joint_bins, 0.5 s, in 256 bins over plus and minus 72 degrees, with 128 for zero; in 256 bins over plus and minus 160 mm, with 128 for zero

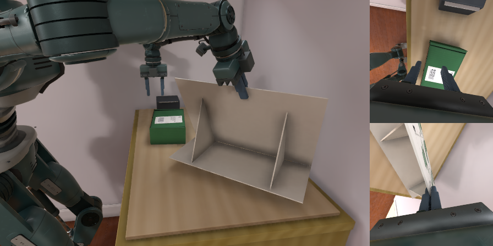R joints 101 45 -97 84 -94 61 -88, 629 -226 1071, 50 18 -85, 64 59 50, 2. L joints 109 49 -121 103 98 -71 -53, 464 245 960, 2 -1 -100, 98 -22 2, 50. Torso joints 421. Base. Camera 321 -760 1237, 24 89 -39, 96 -27 0

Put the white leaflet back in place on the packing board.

122 121 136 118 147 128 83 0 128 128 128 128 128 128 128 116 129 128 128 128
